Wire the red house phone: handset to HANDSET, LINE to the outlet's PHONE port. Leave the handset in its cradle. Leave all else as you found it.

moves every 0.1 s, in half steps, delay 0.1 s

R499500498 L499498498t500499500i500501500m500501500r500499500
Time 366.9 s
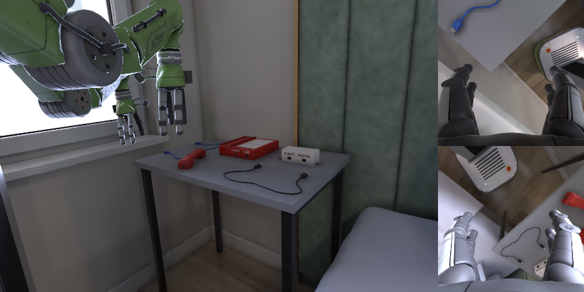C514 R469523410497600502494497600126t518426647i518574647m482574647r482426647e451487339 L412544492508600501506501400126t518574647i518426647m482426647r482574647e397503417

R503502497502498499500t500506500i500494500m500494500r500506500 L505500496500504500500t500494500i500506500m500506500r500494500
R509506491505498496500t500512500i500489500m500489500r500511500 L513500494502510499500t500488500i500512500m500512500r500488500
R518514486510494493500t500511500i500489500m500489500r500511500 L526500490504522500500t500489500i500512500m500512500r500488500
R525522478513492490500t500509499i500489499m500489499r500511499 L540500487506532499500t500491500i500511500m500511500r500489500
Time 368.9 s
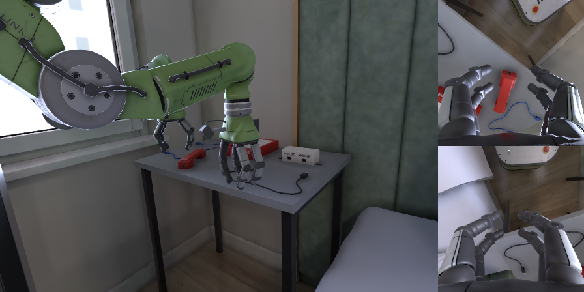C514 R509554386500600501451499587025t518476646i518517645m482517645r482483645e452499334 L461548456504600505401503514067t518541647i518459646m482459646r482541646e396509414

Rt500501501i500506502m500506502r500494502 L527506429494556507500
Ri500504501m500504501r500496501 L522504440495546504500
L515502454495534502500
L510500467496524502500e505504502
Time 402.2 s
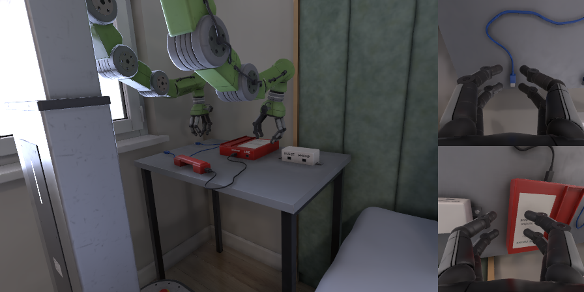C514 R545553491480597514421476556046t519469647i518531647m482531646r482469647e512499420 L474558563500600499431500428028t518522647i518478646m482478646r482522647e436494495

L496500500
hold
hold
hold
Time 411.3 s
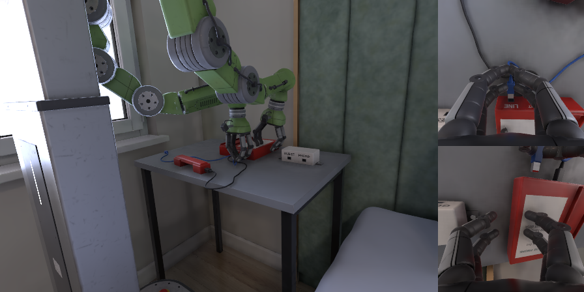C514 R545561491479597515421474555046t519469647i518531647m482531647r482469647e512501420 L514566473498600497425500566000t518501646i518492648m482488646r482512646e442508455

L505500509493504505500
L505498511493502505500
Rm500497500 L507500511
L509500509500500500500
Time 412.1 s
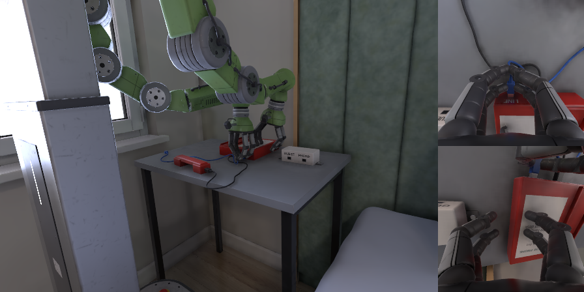C514 R545561491479597515421474555046t519469647i518531646m482531646r482469647e512501420 L517566476494600493427500568000t518501646i518492648m482488646r482512646e447506458

L507500507502500498500
L507498509
L509498511
L509498511
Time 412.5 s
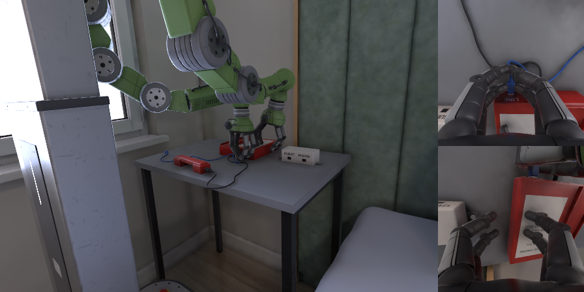C514 R545561491479597515421474555046t519469647i518531647m482530647r482469647e512501420 L517567477495600494427501568000t518501646i518492648m482488646r482512646e447506458

hold
hold
L502496504498500502500
L500496500496500504500
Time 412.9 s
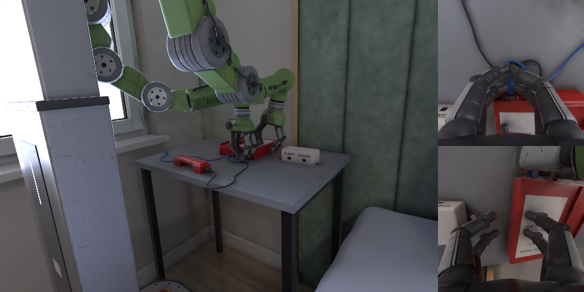C514 R545561491479597515421474555046t519469647i518531647m482530647r482469647e512501420 L518567478495600494427501568000t518501646i518492648m482488646r482512646e448506459

Rm500498500
L498498498
hold
hold
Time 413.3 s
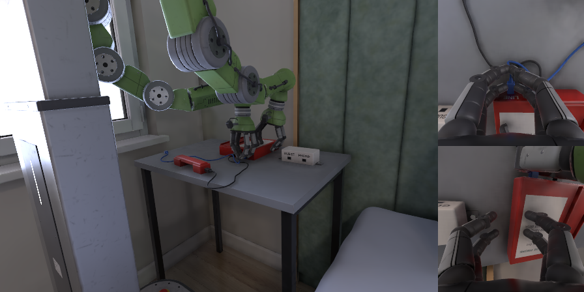C514 R545561491479597515421474555046t519469647i518531647m482531647r482469647e512501420 L518566477493599492427500568000t518501646i518492648m482488646r482512646e449505459

R502502496 L500498500
R503488494 L500498502t500470478i500545465m500541472
R507466489m500499500 L500498502t500480486i500534476m500531481r500469482
R512446483499502494500i500499499m500501500 Lt500494495i500517491m500518494r500482494
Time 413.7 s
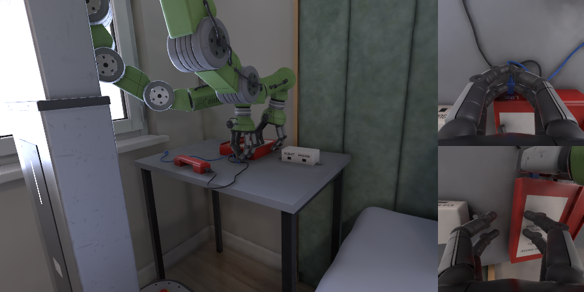C514 R545560491480597514421475555044t519469647i518529647m482529647r482469647e512501420 L518566478493599492427500568000t518501646i518492648m482488646r482512646e449505459

R522444461501508488500i500502499m500502500 L498488498t500511500i500496498m500499500r500500501
R531456436502514482500i500503499 L494474497t500518500i500488499m500492500r500508500
R537472415505518477500 L489456493500498498500t500518501i500485500m500489500r500511500
R537482405505520473500 L482444498502496498500m500490500
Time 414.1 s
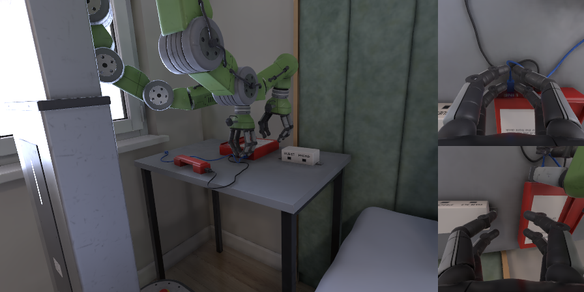C514 R551550481490598517422482561045t519469647i518530646m482531647r482469647e510502413 L518563477494599492427501568011t518514646i518487646m482484646r482516646e448504459

R539488403507522471500 L466450520507488495500t500505500m500495500r500505500
R539490405507522471500 L453462544513478490500i500498500m500499500r500501500
R540492407507522471500 L445478563515472488500m500501500r500499500
R538492411507522471500 L444490573515470486500
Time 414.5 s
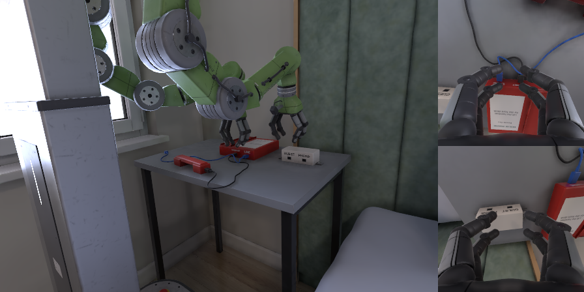C514 R560547462513597522430493571046t519469647i518531646m482531647r482469647e500508398 L511554483500600498420501560028t518522647i518478647m482477647r482523647e441504458

R531494422507518475500 L444496575514470484500
R527496435508514481500 L444496573514470484500
R519496454506512485500 L442496571514470484500
R512496468503508490500 L438498570512470483500
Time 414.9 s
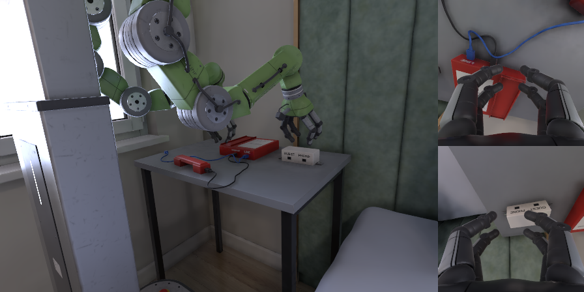C514 R567546447530592526438498579046t519469647i518531646m482531647r482469647e491512387 L500552499511599509409506541028t518522646i518478647m482478647r482522647e429508457

R504498483 L429500568508468485500
L423502565505466487500
L416504558501464492500
L409506551497462494500
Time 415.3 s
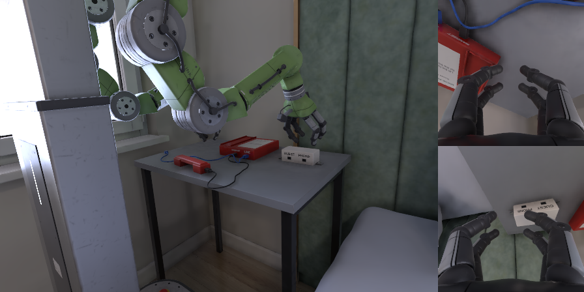C514 R568545444534591525440500580046t519469647i518531646m482531647r482469647e488513384 L485552513518597516403515519028t518522646i518478647m482478647r482522647e419511454

L404508543494464499500
L401510535492464503500
L400512528489466505500
L400514520485468508500
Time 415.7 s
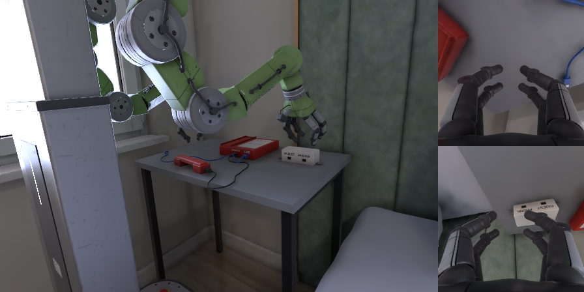C514 R568545444534591525440500580046t519469647i518531646m482531647r482469647e488513384 L465554522515598516402516493028t518522646i518478647m482478647r482522647e413511451

L403514513481470510500
L408514508481472512500
L422512507485476514500
L436510503489480511500
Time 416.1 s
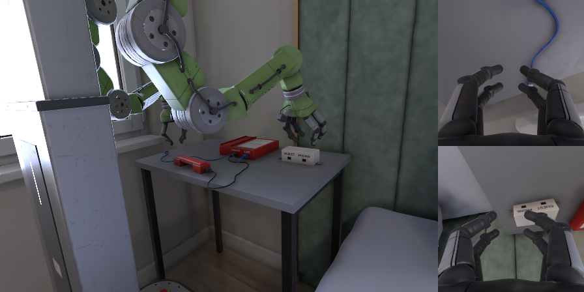C514 R568545444534591525440500580046t519469647i518531646m482531647r482469647e488513384 L448557525508600506404509473028t518522646i518478647m482478647r482522647e412510452

L454506501493486509500
L468506500495490507500
L484502500
hold
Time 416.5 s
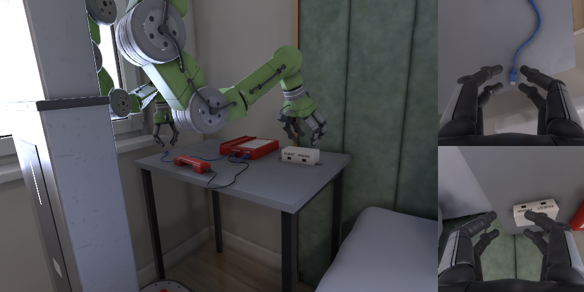C514 R568545444534591525440500580046t519469647i518531646m482531647r482469647e488513384 L436559525501600500408501461028t518522646i518478647m482478647r482522647e412509453

L500498500500500502500
hold
hold
L498500498
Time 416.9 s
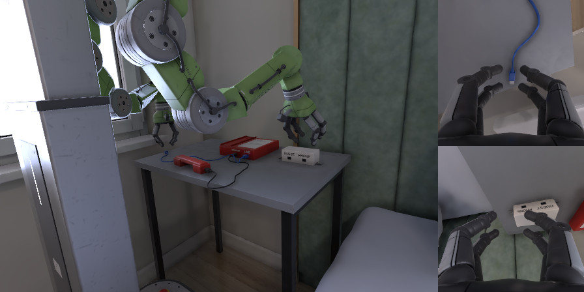C514 R568545444534591525440500580046t519469647i518531646m482531647r482469647e488513384 L436559525500600500408500461028t518522646i518478647m482478647r482522647e412508453

hold
L498506498t500498499i500503499m500503499r500497499
L500516496t500494499i500509498m500509498r500491498
L497528494t500499499i500502499m500502499r500497499
L497536494t500501501i500498501m500498501r500502501
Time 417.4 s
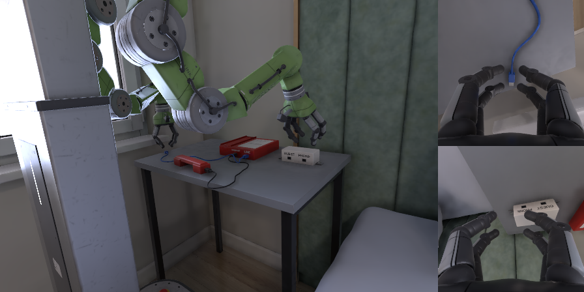C514 R568545444534591525440500580046t519469647i518531646m482531647r482469647e488513384 L436561525500600500408500461020t518519646i518483646m482482646r482518646e412509453

L497538494m500496501r500504501
L500534496500502498500i500497501
L498522496
L498510498
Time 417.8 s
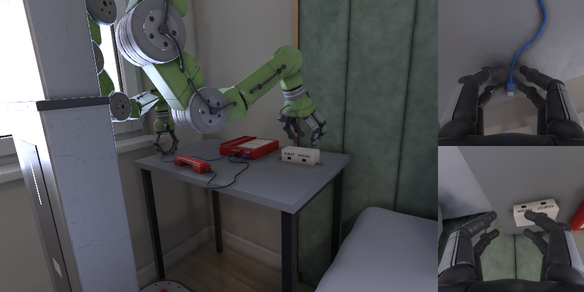C514 R568545444534591525440500580046t519469647i518531646m482531647r482469647e488513384 L436569524500600499407500462026t518521647i518479647m482479646r482520646e412511452

hold
hold
Lt500495500i500505500m500504500r500496500
hold
Lt500494500i500505500m500505500r500496500
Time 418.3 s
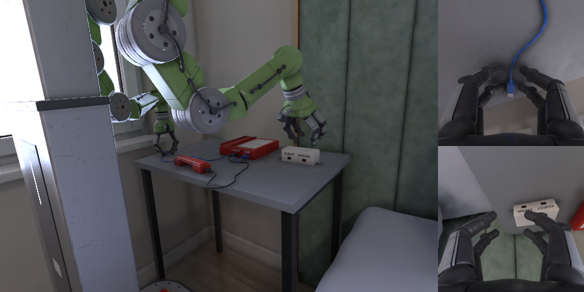C514 R568545444534591525440500580046t519469647i518531646m482531647r482469647e488513384 L436569524500600500407500462025t518521647i518480647m482480646r482520646e412511451

Lt500494500i500505500m500505500r500496500
Lt500494500i500505500m500505500r500496500
Lt500494500i500505500m500505500r500496500
Lt500494500i500505500m500502500r500495500
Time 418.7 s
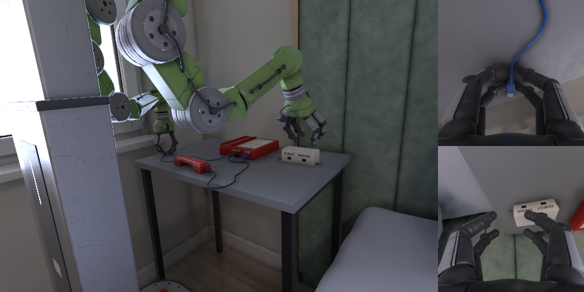C514 R568545444534591525440500580046t519469647i518531646m482531647r482469647e488513384 L436569524500600500407500462012t518514647i518486647m482485647r482515646e412511452

Lt500494500i500505500m500499500r500501500
Lt500494500i500505500m500499500
Lt500494500i500506500r500501500
L500502498t500493500i500506500
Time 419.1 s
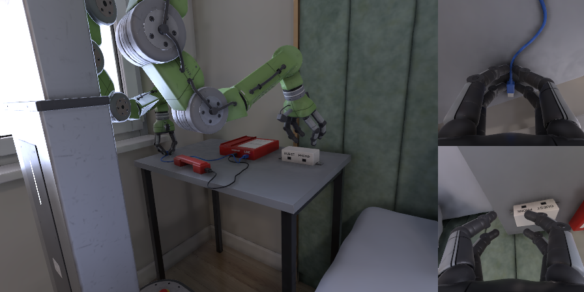C514 R568545444534591525440500580046t519469647i518531646m482531647r482469647e488513384 L436569524500600500407500462002t518508647i518490647m482485647r482515647e411511451

Lt500492499i500508499
Lt500485492i500520490m500518493r500482493
Lt500472483i500537476m500535481r500465481
Lt500464474i500547462m500544469r500456469
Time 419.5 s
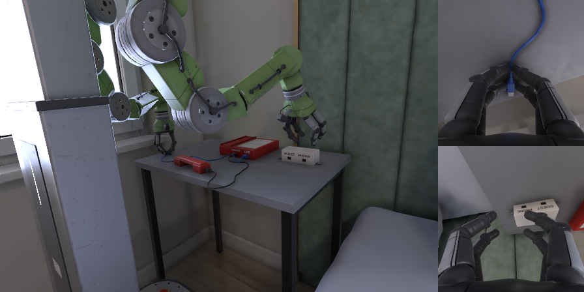C514 R568545444534591525440500580046t519469647i518531646m482531647r482469647e488513384 L436569524500600500407500462001t518507649i518491649m482485647r482516647e412511452

Lt500464475i500546464m500543470r500457470
hold
Lt500468478i500542467
hold
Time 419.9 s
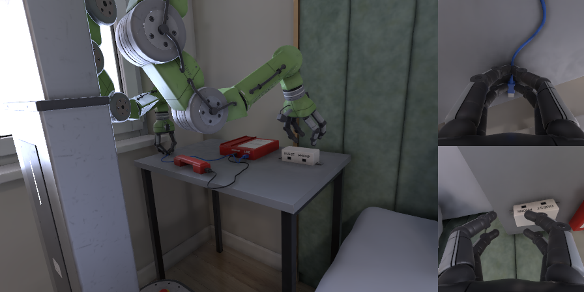C514 R568545444534591525440500580046t519469647i518531646m482531647r482469647e488513384 L436569524500600500407500462000t518504647i518495646m482489646r482513646e411511451

hold
Li500543466
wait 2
L500490498
L500474498
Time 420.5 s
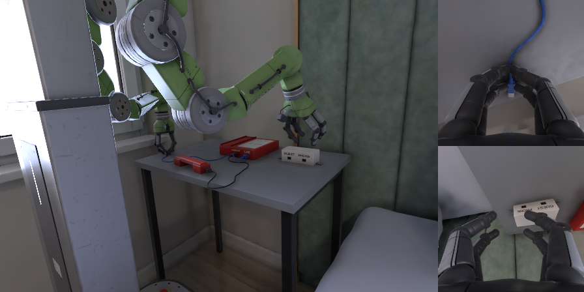C514 R568545444534591525440500580046t519469647i518531646m482531647r482469647e488513384 L436569524500600500407500462000t518504647i518494647m482489646r482513646e411511451

L506454503
L515440508
L528432515
L544432515502504498500
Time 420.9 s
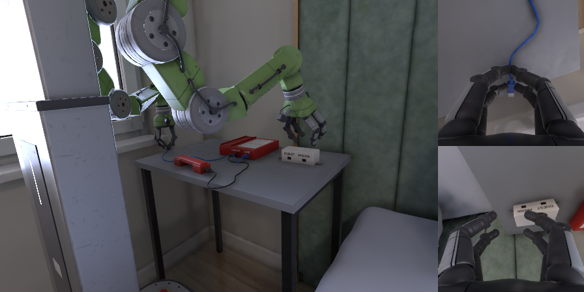C514 R568545444534591525440500580046t519469647i518531646m482531647r482469647e488513384 L437561525501600500407501462000t518504647i518494647m482489646r482513646e412509453

L566444498507510493500
L582458477511516489500
L590474458513520486500
L595484449516522484500
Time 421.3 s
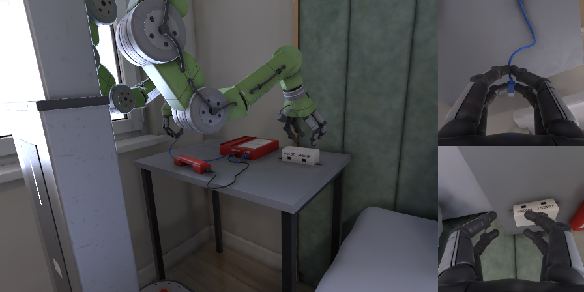C514 R568545444534591525440500580046t519469647i518531646m482531647r482469647e488513384 L450550525504600504405506468000t518503647i518494647m482489646r482513646e414505455

Re500498500 L594490445516522484500e489520471
L589492448516522484500
L577494455515518486500
L564494462513516488500
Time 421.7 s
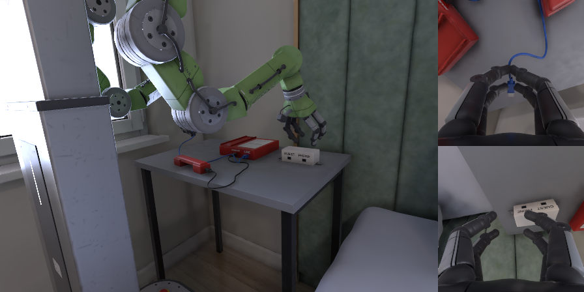C514 R568546444534591525440500580046t519469647i518531646m482531647r482469647e488513384 L470547515516598515403518485000t518503647i518494647m482489646r482513646e412508450

L547494472509512491500
L530496480505508493500
L515498490504504496500
hold
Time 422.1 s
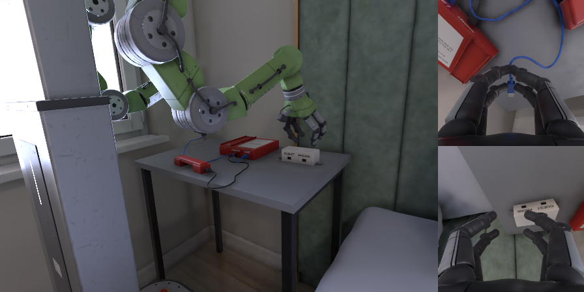C514 R568545444534591525440500580046t519469647i518531646m482531647r482469647e488512384 L480546509522596520403524494000t518503647i518494647m482489646r482513646e411509448

hold
hold
hold
hold
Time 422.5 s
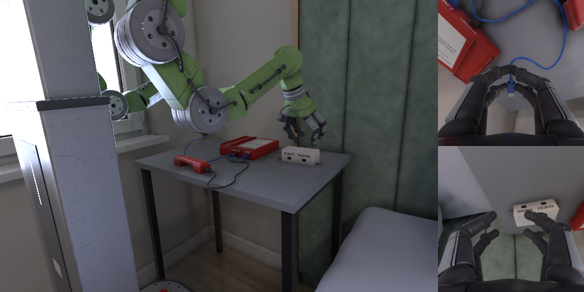C514 R568545444534591525440500580046t519469647i518531646m482531647r482469647e488512384 L482546509524595520403525495000t518503647i518494647m482489646r482513646e411510448

L498500500
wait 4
L498498498 B500500496
B500500485
B500500469
B500500454
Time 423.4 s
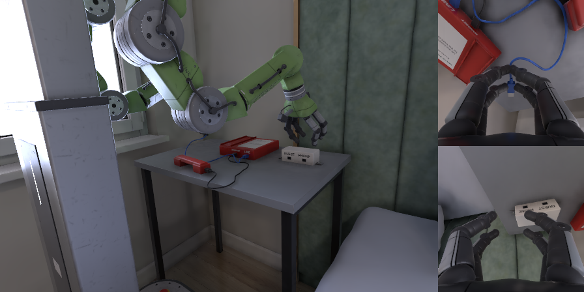C514 R569545442534591525442500581046t519469647i518531646m482531647r482469647e488512383 L483546508524595520403525497000t518503647i518494647m482489646r482513646e412510448

B500500441
B500500432
B500500427
B500500428
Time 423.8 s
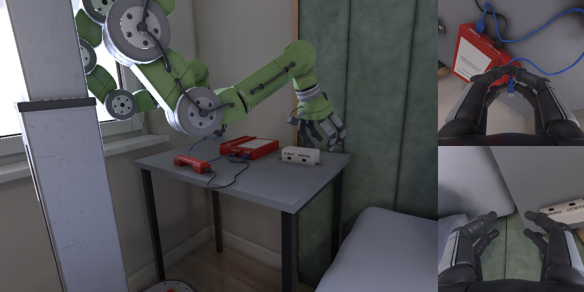C514 R574545420538591519455500589046t519469647i518531646m482531647r482469647e485512375 L500546499527595516404525512000t518503647i518494647m482489646r482513646e420510451

B500500432
B500500441
B500500452
B500500467
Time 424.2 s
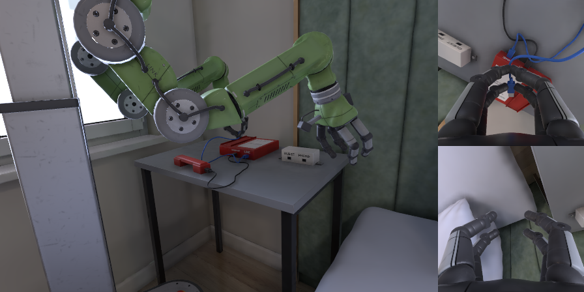C514 R575545392541591511473500596046t519469647i518531646m482531647r482469647e479512366 L518546484529595510408525531000t518503647i518494647m482489646r482513646e431510453

B500500484
hold
hold
hold
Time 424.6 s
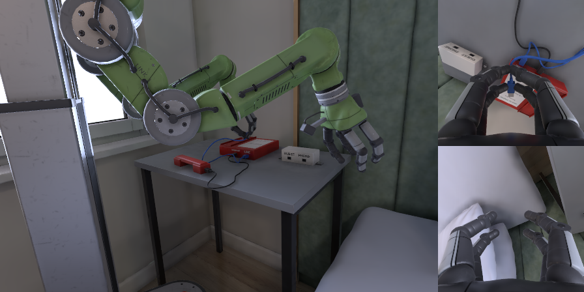C514 R575545383541591509479500598046t519469647i518531646m482531647r482469647e477512363 L523546479530595509410525536000t518503647i518494647m482489646r482513646e434510453

hold
hold
L506500491501502502500
L515502482500504504500
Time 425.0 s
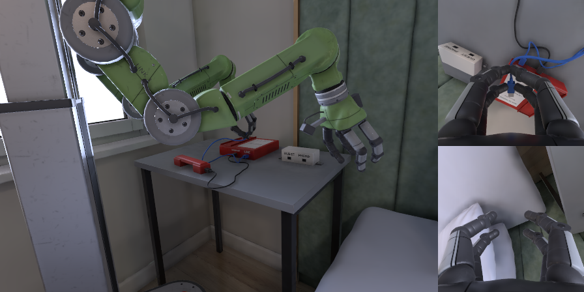C514 R575545383541591509479500598046t519469647i518531646m482531647r482469647e477512363 L523546479530595508410525536000t518503647i518494647m482489646r482513646e434510453

L526504470500508507500
L536506459499512510500
L548508448499516514500
L558510437499518517500
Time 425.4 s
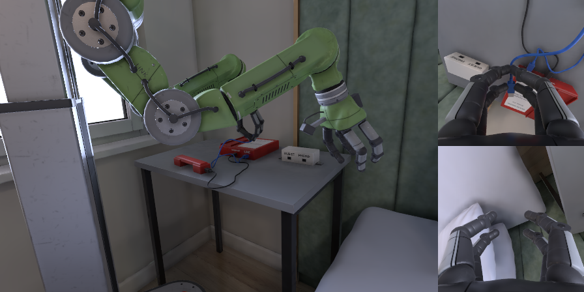C514 R575545384541591509479500598046t519469647i518531646m482531647r482469647e477512363 L529548472524597507411519542000t518503647i518494647m482489646r482513646e440509454

L565512430497520518500
L568512426495522519500
L568512426495522519500
L566512427494522518500
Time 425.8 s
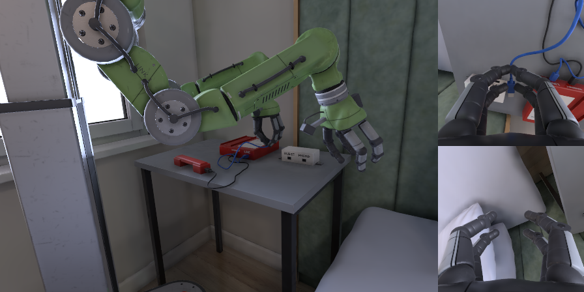C514 R575545383541591509479500598046t519469647i518531646m482531647r482469647e477512363 L543550457511599503417508555000t518503647i518494647m482489646r482513646e458504454

L561516435493520516500
L555520448494518513500
L542530470495512508500
L532540490498506504500
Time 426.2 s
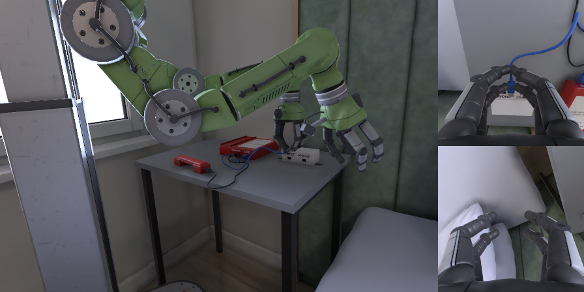C514 R575545383541591509479500598046t519469647i518531646m482531647r482469647e477512363 L554554446500600499424500564000t519503647i518494647m482489646r482513646e477497450

L521546508
L517544516499502498500
L510538517
L507526515
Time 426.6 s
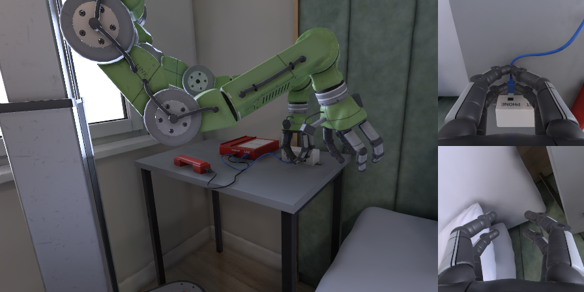C514 R575545383541591509479500598046t519469647i518531646m482531647r482469647e477512363 L560564445497600498426499567000t519503647i518494647m482489646r482513646e485496450

L502514508
hold
hold
hold
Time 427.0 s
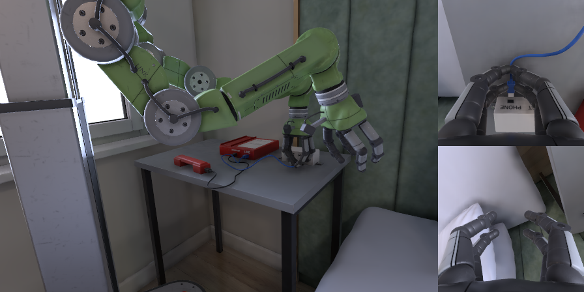C514 R575545383541591509479500598046t519469647i518531646m482531647r482469647e477512363 L561567447497600498426500567000t519503647i518494647m482489646r482513646e486497451

L499498503502500496500
L500500504505500492500
L501500506506502491500
L502498508508502490500
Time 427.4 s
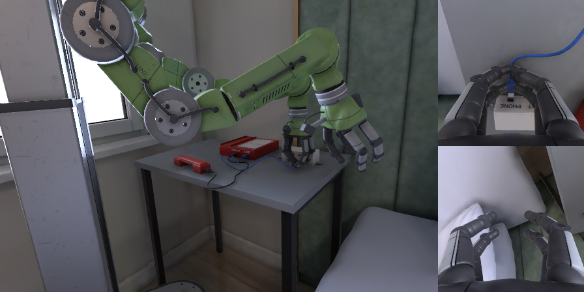C514 R575545383541591509479500598046t519469647i518531646m482531647r482469647e477512363 L561567447501600500426501567000t519503647i518494647m482489646r482513646e484498450

L504498507
L505500509504500495500
L505500509
L505500509
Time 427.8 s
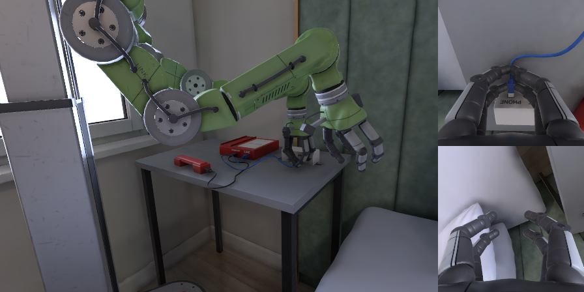C514 R575545383541591509479500598046t519469647i518531646m482531647r482469647e477512363 L563567449505600504426501568000t519503647i518494647m482489646r482513646e483499450

L504498507502500496500
L504498507
L502498508502500496500
L505498509503500498500
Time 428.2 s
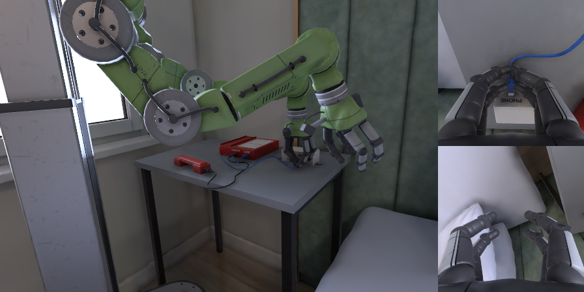C514 R575545383541591509479500598046t519469647i518531646m482531647r482469647e477512363 L564567450506600505427501568000t519503647i518494647m482489646r482513646e483499450

L505498509
L506496510
L506496510
L507496512
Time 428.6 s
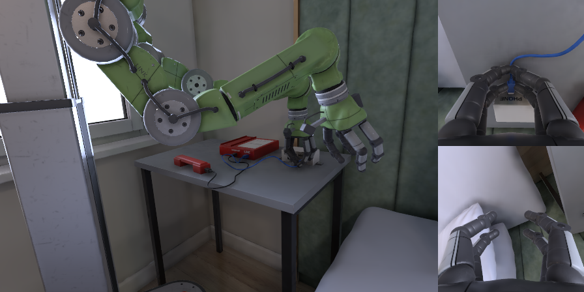C514 R575545383541591509479500598046t519469647i518531646m482531647r482469647e477512363 L564567451506600506427501568000t519503647i518494647m482489646r482513646e484499450

hold
hold
hold
hold
L500496504498500501500
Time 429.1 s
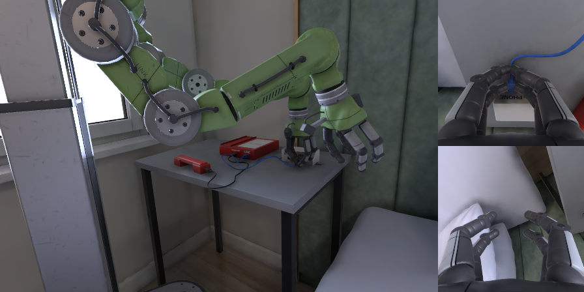C514 R575545383541591509479500598046t519469647i518531646m482531647r482469647e477512363 L565567451506600506427501568000t519503647i518494647m482489646r482513646e484498451

L498494501495500503500
L497494499
L495496499
hold
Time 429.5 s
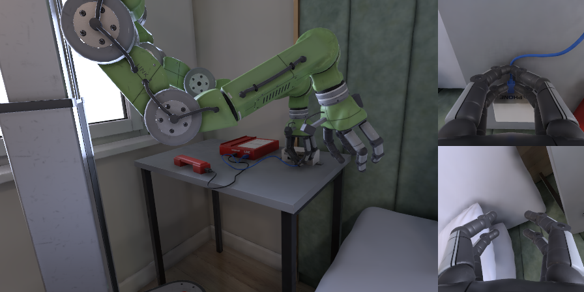C514 R575546384541591509479500598046t519469647i518531646m482531647r482469647e477512363 L565567451505600503427501568000t519503647i518494647m482489646r482513646e485498451

hold
L498496501r500458471
L499498503t500469478i500543466m500542471
Lt500479486i500532478m500532481r500468481
Lt500500496i500507493m500510495r500489495
